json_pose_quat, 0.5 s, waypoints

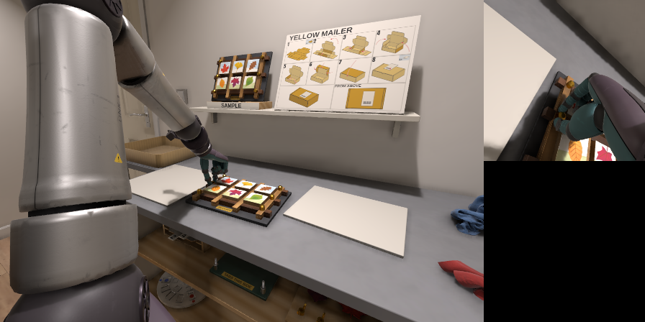R 502 326 863, 0 0 -100, 98 18 0, 2, tips 15 33 125, 16 57 126, 6 44 73, -10 40 65, -21 40 58. Base. Camera 46 -220 1153, 71 64 -30, 67 -75 -1
{"arm": {"position": [0.502, 0.326, 0.863], "rotation": [0.001, 0.641, 0.768, 0.001], "gripper": 0.002, "thumb": [0.015, 0.033, 0.125], "index": [0.016, 0.057, 0.126], "middle": [0.006, 0.044, 0.073], "ring": [-0.010, 0.040, 0.065], "little": [-0.021, 0.040, 0.058]}, "base": [0.000, 0.000, 0.000]}

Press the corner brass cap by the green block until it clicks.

{"arm": {"position": [0.501, 0.326, 0.866], "gripper": 0.000, "thumb": [0.017, 0.055, 0.117], "index": [0.019, 0.038, 0.117], "middle": [0.006, 0.044, 0.067], "ring": [-0.010, 0.040, 0.059], "little": [-0.020, 0.041, 0.055]}, "base": [0.000, 0.000, 0.001]}
